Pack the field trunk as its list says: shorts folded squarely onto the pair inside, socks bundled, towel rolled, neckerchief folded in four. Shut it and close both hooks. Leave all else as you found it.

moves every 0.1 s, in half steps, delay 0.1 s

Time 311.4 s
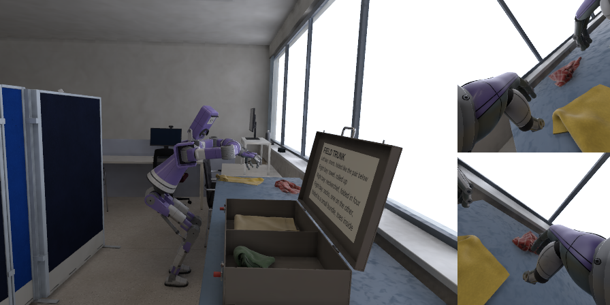C508 R550605825528596497595472487049t515515624i521579625m504579625r487580622e501568753 L562610878537591480419542542049t515485624i521421625m504420625r488420622e467569948

R510530525501514508500 L546544477500512498500e548500467
R510536527501518510500 L539548481500508500500
R510542529503520512500 L529552488
R508538527503520510500e513514545 L519548493
R505530518501518510500 L512536495
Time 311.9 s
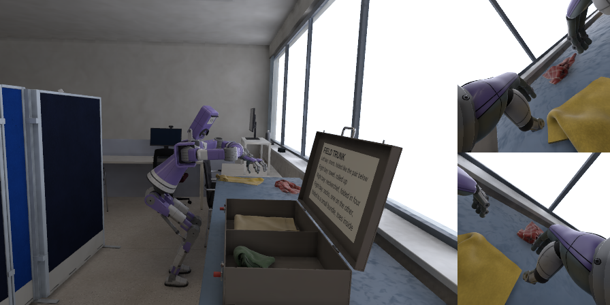C508 R552615832518598495594481472049t515515624i521579625m504579625r487580622e505572765 L571622873535591478423542548049t515485624i521421625m504420625r488420622e478571941

R503518512502512506500 L506522496
R501512508502508504500 L504516498
R500508504 L502508500
R500504502
hold
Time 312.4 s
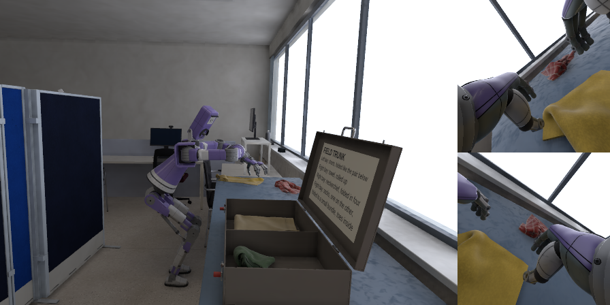C508 R553619834513599495592486464049t515515624i521579625m504579625r487580622e507574772 L573627872536591478423542548049t515485624i521421625m504420625r488420622e480575939

hold
L500502500
L500506500
L500508502
L502510502
L500512502
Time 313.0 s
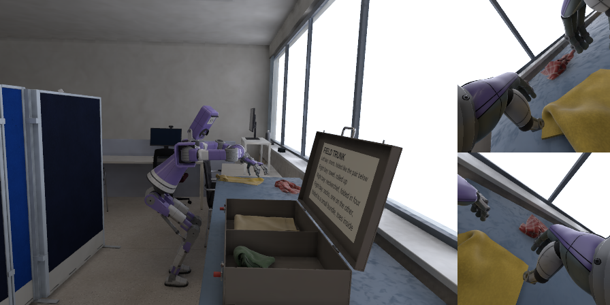C508 R553619834513599495592486464049t515515624i521579625m504579625r487580622e507574772 L573629873536591478423542547049t515485624i521421625m504420625r488420622e480576939

L500512500
L500512500
L500510500500500498500
L500512500
L500512502
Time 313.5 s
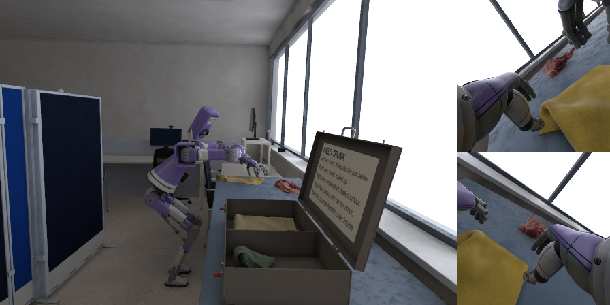C508 R553619834513599495592486464049t515515624i521579625m504579625r487580622e507574772 L573632873536591478423542547049t515485624i521421625m504420625r488420622e480578939

L500512500
L500510500
L500508500
L500500500t500501501i500500501
Lt500502501
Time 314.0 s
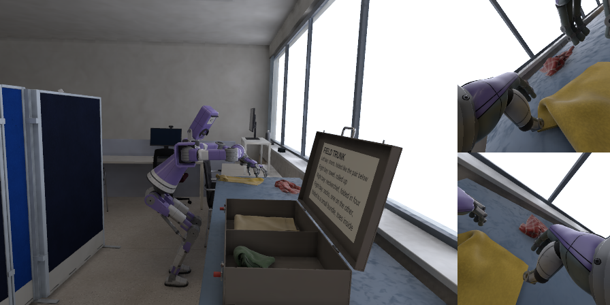C508 R553619834513599495592486464049t515515624i521579625m504579625r487580622e507574772 L573634873536591478423542547048t515484624i521421625m504420625r488420622e480580939

hold
Lt500502500
hold
Lt500503500
hold
L504502502
L510502505
L515502509500502500500t500503500
L519502511500504500500
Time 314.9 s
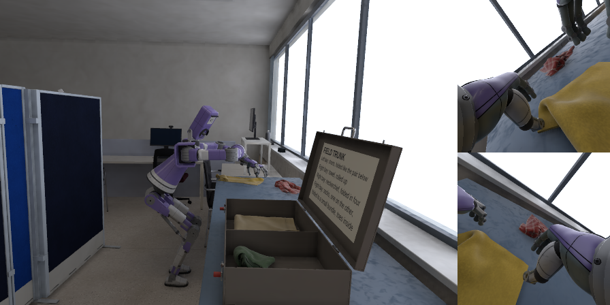C508 R553619834513599495592486464049t515515624i521579625m504579625r487580622e507574772 L573633873536591478423542547050t516485624i521421626m504420625r488420622e481579939

L523502512498504500500
L523504512498504500500
L527502514500504500500
L527502516t498503500
L527502516502502500500
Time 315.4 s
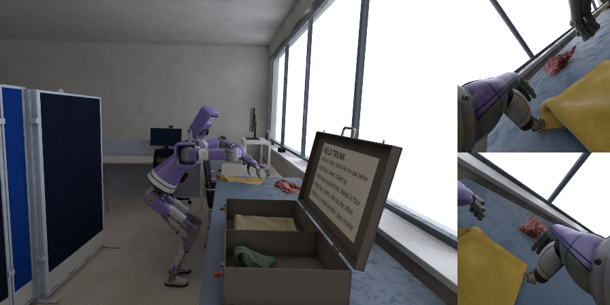C508 R552619834513599495592486464049t515515624i521579625m504579625r487580622e507574772 L579633876535590476425543550050t517486624i521421626m504420625r488420622e487565930

L525502514500504500500
L525502514500504498500t497502500
L525502514500504498500
L521502512500504500500
L517502509
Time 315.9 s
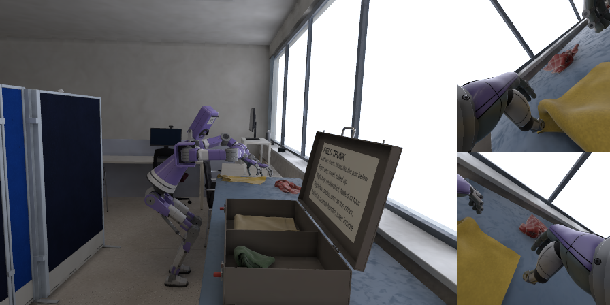C508 R553619834513599495592486464049t515515624i521579625m504579625r487580622e507574772 L585633879535590475426543552051t515487624i521421626m504420625r488420622e492561922

L514502505
L510502503t499501501
hold
Lt499500500
hold
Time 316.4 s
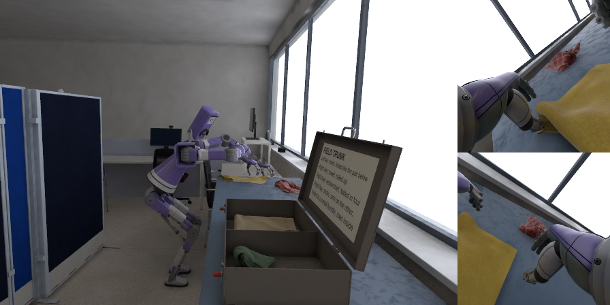C508 R553619834513599495592486464049t515515624i521579625m504579625r487580622e507574772 L588633881534591475427542553050t514486625i521421626m504420625r488420622e494563920

hold
R508504507
R515508515502498502500 L500502500t500501500
R522514524502496506500
R530516530502494506500
R535518537502494506500
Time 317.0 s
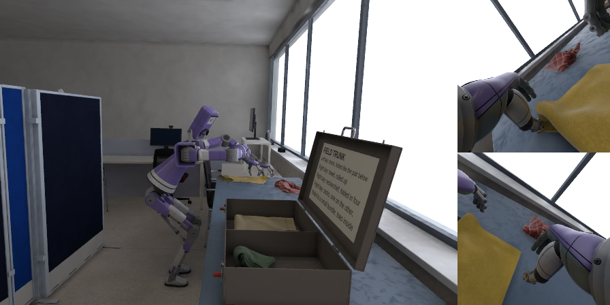C508 R556621838510599496593489465049t515515624i521579625m504579625r487580622e507575774 L588633881534591475427542553050t514486624i521421626m504420625r488420622e494563920

R539522541504494506500 L500502500500502500500
R537530539503494508500
R532536534503496508500 Lt501501500
R522538526504498506500
R513538517504498504500
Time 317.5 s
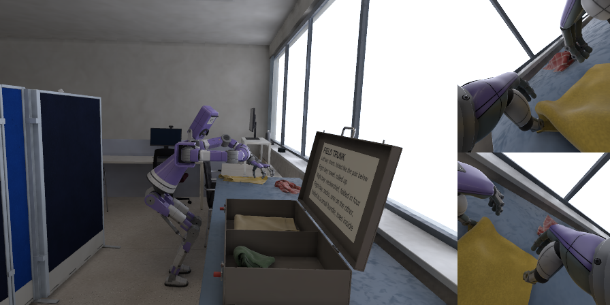C508 R565629847503600498595497470049t515515624i521579625m504579625r487580622e508580786 L588633881534591475427542554050t515485624i521421626m504420625r488420622e494563920

R505530508502500504500
R504522506502500502500e499504508
R502512504
Lt501502501
hold
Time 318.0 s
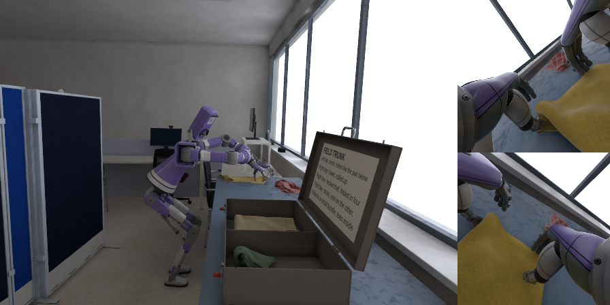C508 R566635850501600500595499470049t515515624i521579625m504579625r487580622e508582789 L588633881534591475427542554050t515485624i521421626m504420625r488420622e494563920

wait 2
R500504500500500502500
R500506500
R500508500 Lt501503500
R500508500
R502508500 Lt501503499
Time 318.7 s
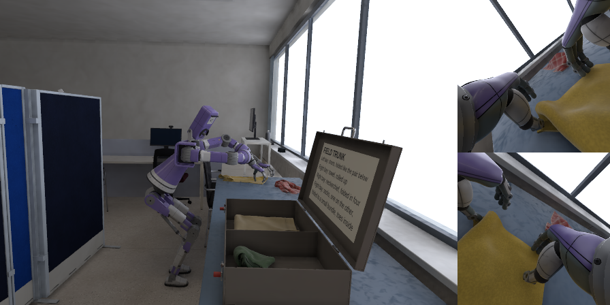C508 R566636849500600500595500470049t515515624i521579625m504579625r487580622e508583789 L588633881534591475427542554050t515485625i521421626m504420625r488420622e494563920

R502506500
R500506500
R500508500m500501500
R500508500 L502502500
hold
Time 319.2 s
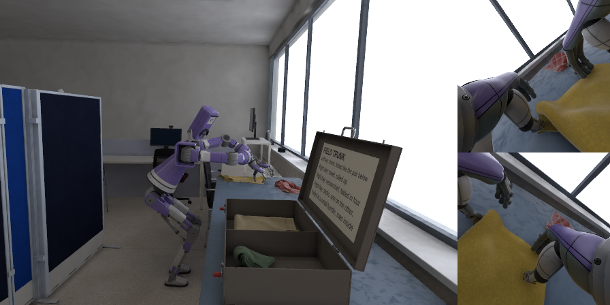C508 R566637849500600500595500470049t515514624i521579625m504579625r487580622e507584789 L588633881534591475427542554051t515486624i521421626m504420625r488420622e494563920

hold
R500508500t500504500i500498500m500499500r500494500 Lt500501501
R498508500t501513498i500493499m500496499
Rt502522496i500488498m500494499r500494500
Rt502523495i500487498m500493499r500496499
Rt501516496i500490498m500493499r500495499
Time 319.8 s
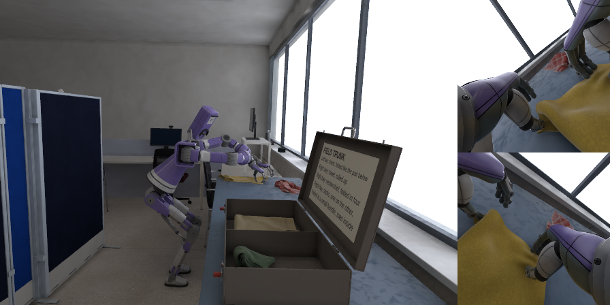C508 R566637849500600500595500470028t516529622i521571624m504574624r487574622e507584789 L588633881534591474427542554050t515486625i521421626m504420625r488420622e494563920

R498506500t500504500i500495500m500495500r500494500
R498506502t499496502i500499501r500494500
Rt499493503m500499501r500495500
R500508500t499493502i500501501m500499501r500496500 Lt499501500
Rt499494502r500497500
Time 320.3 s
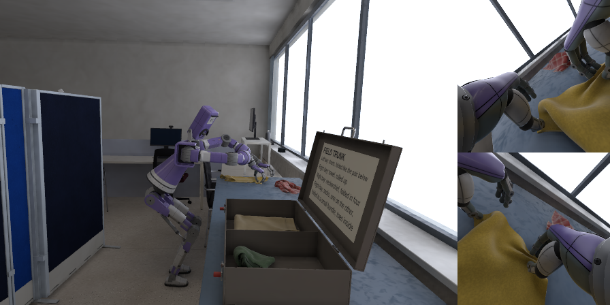C508 R566637850500600500595500470017t516534622i521564624m504568624r487566621e507584789 L588633881534591475427542554050t515486625i521421626m504420625r488420622e494563920

Ri500502501m500500501r500499500
R498510502t499493502i500505501m500502501r500503500
Rt500490502i500508501m500505501r500508500
R498508500t500489502i500508501m500505501r500508500
Rt500489501i500507501m500505501
Rt500490501i501505501m500504501
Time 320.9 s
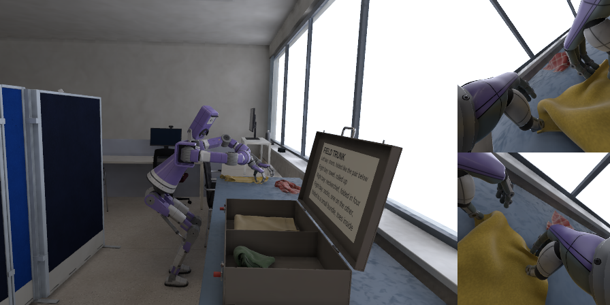C508 R565637850500600500595500470030t515526624i521571625m504571625r487572622e507584789 L588633881534591474427542554050t515486625i521421626m504420625r488420622e494563920

Rt500491500i501504500m500504501
Rt500493501
R500508500t500502500i500499500m500501500r500496500
R498508502t501513498i499493499m500497499r500494500 Lt500501499
Rt502525494i499486498m500493499
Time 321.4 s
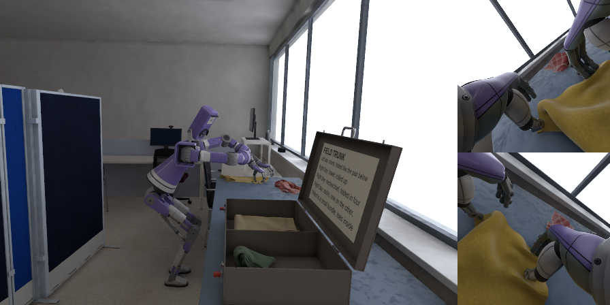C508 R565637850500600500595500470038t515520624i521573625m504573625r487571622e507584789 L588633881534591474427542554050t515486625i521421626m504420625r488420622e494563920

R498508500t503535488i499480495m500490498
R498506500t503530488i500482495m500490498r500498500 Lt500501500
R496506500t502518493m500492499r500496500
Rt501511496i500490497m500496500r500495500 Lt500501501
R498508500t500505499i500492499r500495500
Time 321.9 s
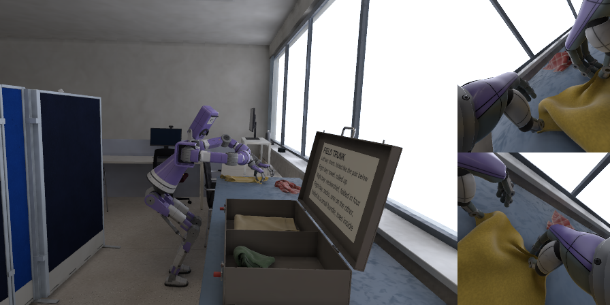C508 R565637850500600500595500470003t517544620i521562624m504562623r487565622e507584789 L588633881534591474427542554050t515486624i521421626m504420625r488420622e494563920

Rt499501500i500494499m500499500r500496500
Rt499498502i500496500m500500501r500497500
Rt499497501
R498510502t499494502i500499500m500501501r500502500
R496510502t498489503i500501501r500504500
R496508502t498489503i500502501m500501502
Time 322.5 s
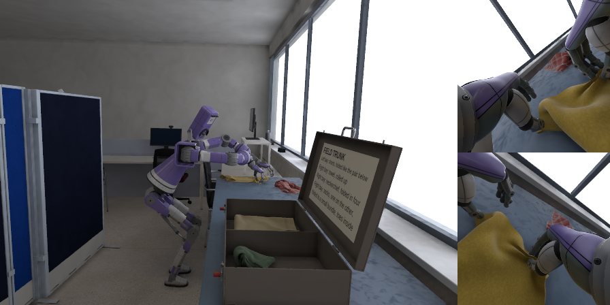C508 R565637850501600500595499470007t516539622i521561625m504562624r487560622e507584789 L588633881534591475427542554050t515486624i521421626m504420625r488420622e494563920

R496508502t499495502m500502501r500498500
R496510502t500507499i500495499m500498500r500495500
R496510502t502517495i499490497m500496498
Rt502519493i499489496m500494498r500497500
R498508500t503524489i499485494m500492497r500498500
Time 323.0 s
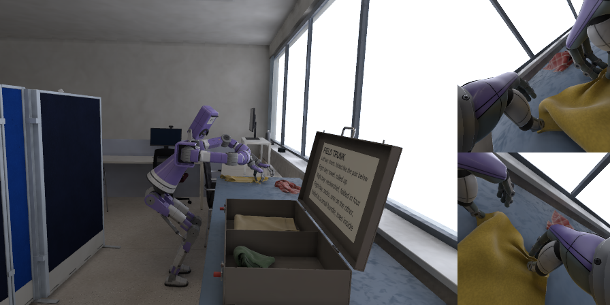C508 R564637850500600500595500470007t515539623i521560625m504561624r487559622e507584789 L588633881534591475427542554050t515485624i521421626m504420625r488420622e494563920

Rt504528485i499482492m500492497
R498508500t504528485
R496508502t504528485i500481492m501493497r500499500
Rt505528485m501492497 Lt499502500
Ri500480492r500498500
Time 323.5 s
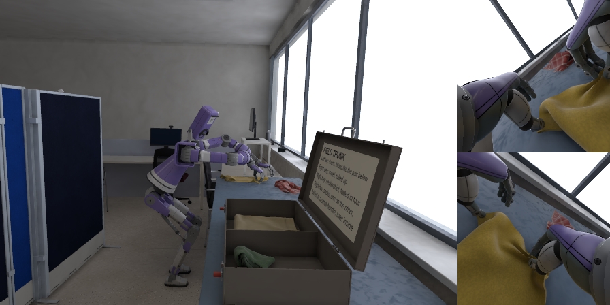C508 R564637850500600500595500470002t515542622i520559624m504559623r487557622e507584789 L588633881534591475427542554050t515486624i521421626m504420625r488420622e494563920

Rt504528485
R500510502m500491497
R500510500t504529485i499479492
hold
Rt505529484r500499500
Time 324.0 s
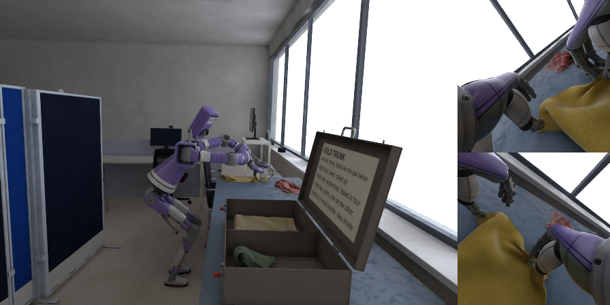C508 R564637850501600500595500470002t515542622i519559625m504558624r487555622e507584789 L588633881534591474427542554050t515486624i521421626m504420625r488420622e494563920

Rt506530484i502478491m501491496r500498500
hold
R500508496
R500504496t504531483
R505500490
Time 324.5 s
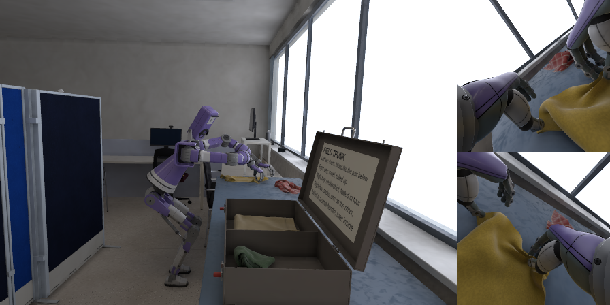C508 R564637850500600500595500470001t517541622i523558625m505558624r487554622e507584789 L588633881534591475427542554050t515486624i521421626m504420625r488420622e494563920

R507494482 Lt500502500
R512492477500498498500
R514492473498492496500
R516496471498490494500m499490496
R518498469498490494500
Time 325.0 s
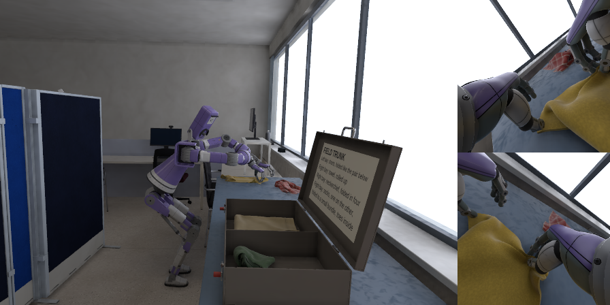C508 R566636845501600500596498472001t517542623i524558625m505558624r487553622e508584784 L588633881534591474427542554050t515486624i521421626m504420625r488420622e494563920

R518498469498490494500
R518498469498490494500m501491496r500499500 Lt500501500
R516498471498490494500
R514498475498490496500t503531483
R512498479498494496500e498492478
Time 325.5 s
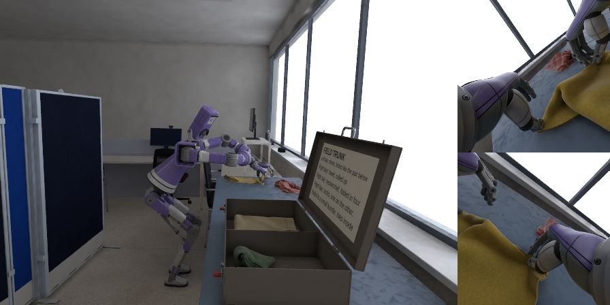C508 R570635837507600498598492481001t518542622i524559625m504556624r487553622e507584775 L588633881534591474427542554050t515486624i521421626m504420625r488420622e494563920

R509498485500496496500
R505500492t502531483i495478490
R502500496
Lt498503501
Rt502531483i491482492m501490496r500499500
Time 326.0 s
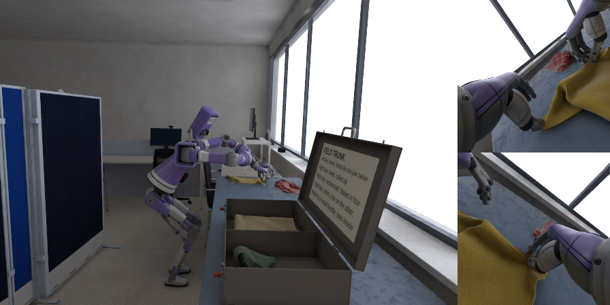C508 R572634834510599498598490485000t518543622i529556625m504557624r487553622e507583772 L588633881534591474427542554049t516485624i521421626m504420625r488420622e494563920

hold
hold
Ri492480491m500490495
Lt497504499
Ri495478490 L500498500
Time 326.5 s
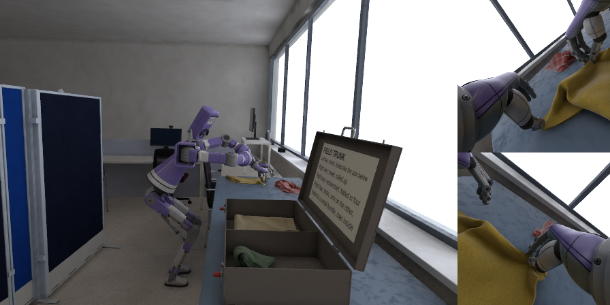C508 R572634834510599498598490485000t517544622i525558626m504556625r487552622e507583772 L588633881534591474427542554049t516485625i521421626m504420625r488420622e494563920

Rt505530483i501476489 L500492500
L498484500
L496476500t500500501
L490476497502498504500t501498500
L486480495507496511500
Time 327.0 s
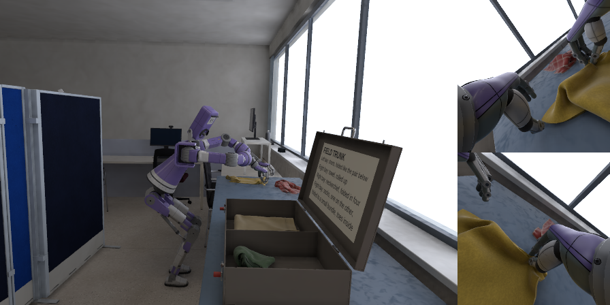C508 R572634834510599498598490485000t516544622i520559626m503557625r487552622e507583772 L588631881534591474427542554053t513488624i521421626m504420625r488420622e493561921

L480484493511494515500t501498500
L476486492511492515500
L476486492511492515500
L478488494509494515500
L484490495509494513500
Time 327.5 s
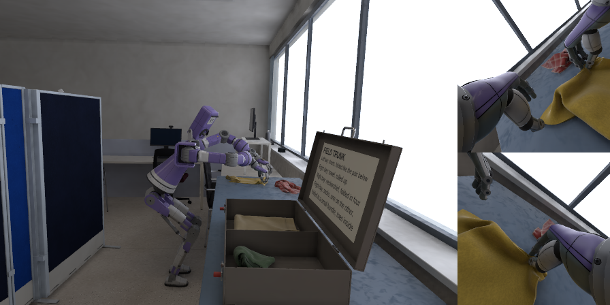C508 R572634834510599498598490485000t516544622i520559626m503557625r487552622e507583772 L582626879524596484420529552050t515486625i521421626m504420625r488420622e490553921

L488494497505496508500
L494496500504498504500
L496498500
hold
hold
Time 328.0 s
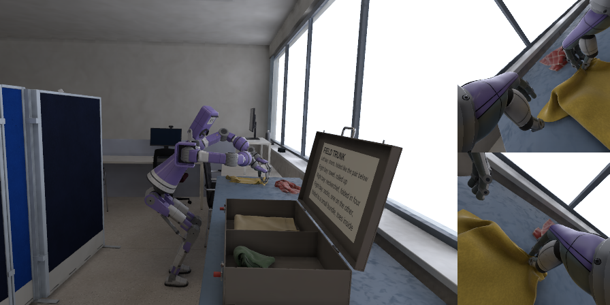C508 R572634834510599498598490485000t516544622i520559626m503557625r487552622e507583772 L579625879519598489417521551050t515486625i521421626m504420625r488420622e489550921

hold
R500500500500494500500
R500500500500488500500
R500500498500484500500
R500498498500478500500
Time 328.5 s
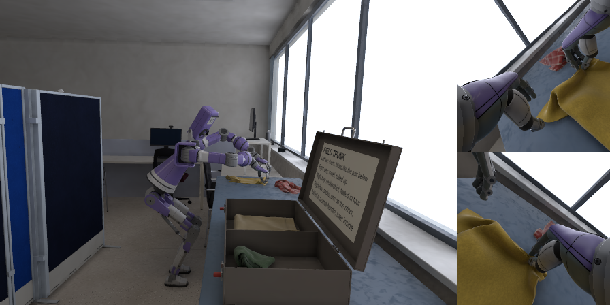C508 R572634834510599499599490490000t516544622i520559626m503556625r487552622e506583771 L579625879518598489417521551050t515486625i521421626m504420625r488420622e489550921

R500498500500474500500
R500498500500472500500
R500500498500474500500
R500500500500478500500
R500500500500484498500
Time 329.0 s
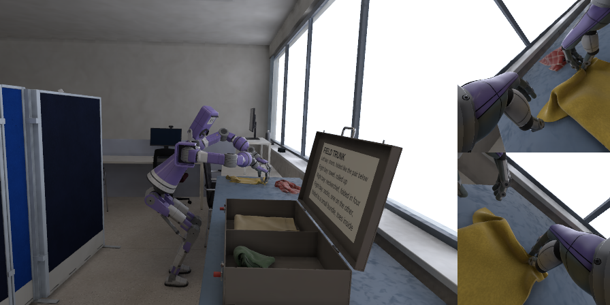C508 R572634834510599501599490513000t516545622i520560626m503556624r487552622e505583765 L579625879518598489417521551050t515486625i521421626m504420625r488420622e489550921

R500498500502488500500
hold
R502500498500498500500
hold
hold
hold
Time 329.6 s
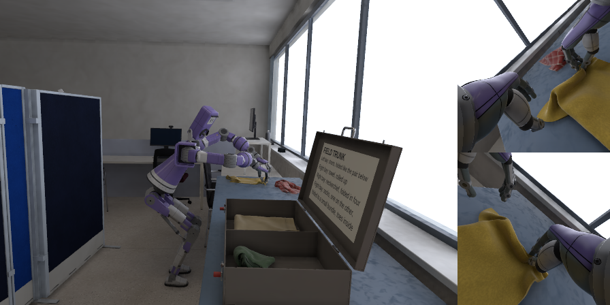C508 R572634834510599502597489520000t517545622i520560626m503556624r487552622e505584763 L579625879518598489417521551050t515486625i521421626m504420625r488420622e489550921

hold
L502500496498500500500
L505498486496500496500
L512494475493502491500
L517490463489502485500
L523486458485500481500
L527484454484496477500
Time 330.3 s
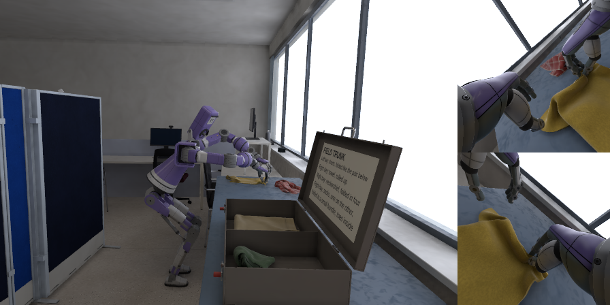C508 R572634834510599502597489520000t517545622i520560626m503556624r487552622e505584763 L582623874524596484419529551050t515486625i521421626m504420625r488420622e490552921

L533482458484490475500
L535482464486484477500e512540503
L536482475489480479500e510548507
Re500494500 L537488489493472483500e510556507
L530496500499468490500e508558507
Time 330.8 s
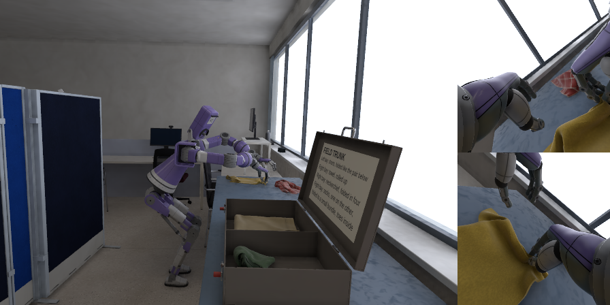C508 R572634834510599502597489520000t517545622i520560626m503556624r487552622e505584763 L591618863545586476422551538050t515486625i521421626m504420625r488420622e493561921

L521494510504468496500e506550504
R498502500 L513502519508470507500e504554504
L504502524509474515500e502554504
L490512529510482523500e500552506
L480518527510490529500e496546506
